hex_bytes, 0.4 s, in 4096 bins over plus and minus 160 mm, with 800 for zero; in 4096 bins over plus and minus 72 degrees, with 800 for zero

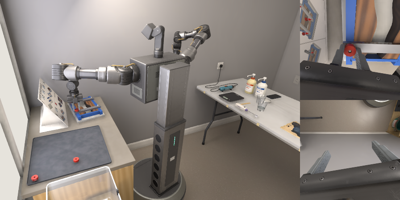R 268 569 1877, 0 100 0, -78 0 -62, 110. L -551 787 1355, 0 100 0, 93 0 37, 29. Base. Camera 869, 2 45 89, 100 -4 0

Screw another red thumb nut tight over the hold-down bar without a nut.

8008008008008008000008008008008017FF7F89E5800800800
